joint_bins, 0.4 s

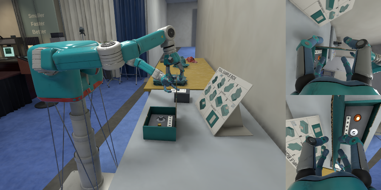R joints 89 29 -59 60 73 -94 -86, 616 -123 1088, 25 -1 -97, -65 74 -18, 39, tips 0 -26 123, 26 0 123, 0 27 123, -27 0 123. L joints 56 48 -69 81 12 13 -77, 613 104 978, 55 -82 -15, 65 31 70, 70, tips 0 42 123, 41 0 123, 0 -41 123, -41 0 124. Torso joints 478. Base. Camera 583 -1006 1319, -15 93 -34, 99 14 -5

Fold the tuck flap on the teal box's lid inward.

128 128 128 128 128 128 128 53 128 134 128 122 128 128 128 124 129 132 128 129 128 128 128 128 128 128 128 142 128 128 128 128 128 128 128 128 128 128 128 128 128 128 128 128
